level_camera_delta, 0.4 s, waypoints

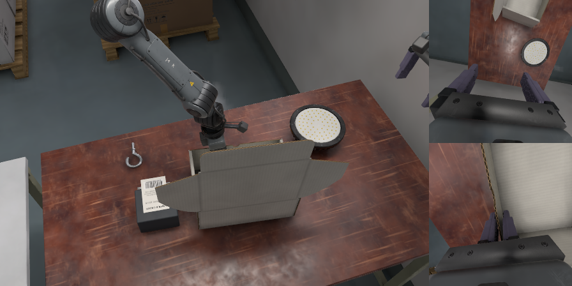R 16 1019 702, 17 98 3, 15 0 -99, 16. L 472 656 640, -15 98 -11, -29 7 96, 94. Base. Camera 1102, 0 81 59, 100 0 0

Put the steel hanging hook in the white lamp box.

R500491500500500500522
